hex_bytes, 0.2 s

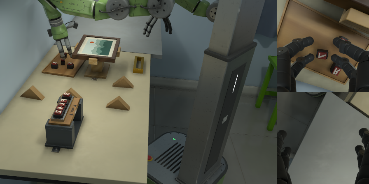R 158 575 1615, 1 100 0, -88 1 -48, 126, tips 18 -74 147, 18 74 147, -18 74 147, -18 -74 147. L -286 611 1314, 24 97 7, 28 0 -96, 34, tips 18 25 147, 18 -25 147, -18 -25 147, -18 25 147. Base. Camera 672, 4 52 86, 100 -9 0

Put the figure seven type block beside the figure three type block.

8008008008008008000008008008008008008008008008008008008007E38028417FC81082BBB1800800800800800800800800800800800800800800800
